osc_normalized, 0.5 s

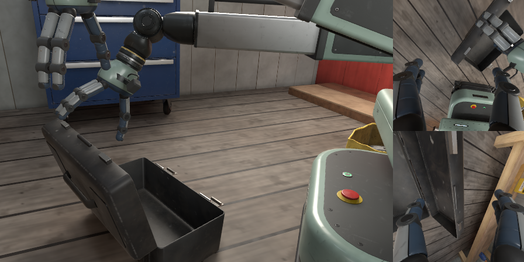R 741 166 369, 33 46 -82, 38 74 56, 126, tips 0 -75 145, 12 74 146, -12 74 147. L 664 267 512, 0 0 -100, 14 -99 0, 126, tips 0 75 145, 12 -74 147, -12 -74 147. Camera 300 659 613, 35 -86 -38, -92 -38 3

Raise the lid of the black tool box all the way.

[-0.058, -0.112, 0.162, 0.000, 0.000, 0.000, -1.00, 0.000, 0.000, 0.000, 0.000, 0.000, 0.000, 0.000, 0.000, 0.000, 0.000, 0.000, 0.000, 0.000, 0.000, 0.000, -1.00, 0.000, 0.000, 0.000, 0.000, 0.000, 0.000, 0.000, 0.000, 0.000]
